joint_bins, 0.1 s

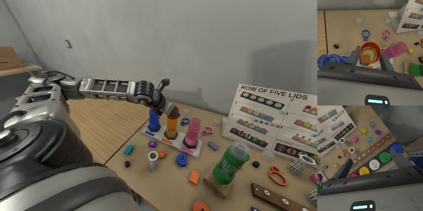R joints 127 73 -103 112 -94 87 47, 461 -359 1109, 49 -9 -87, -17 -99 0, 110. L joints 95 86 -99 134 -126 55 52, 442 299 974, 70 -9 -71, -13 -99 0, 54. Torso joints 386. Base. Head 44 33. Camera 104 62 1279, 60 58 -55, 70 -71 0

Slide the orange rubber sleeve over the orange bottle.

128 128 128 128 128 128 128 255 128 128 128 128 128 128 128 108 128 128 128 128 128 128
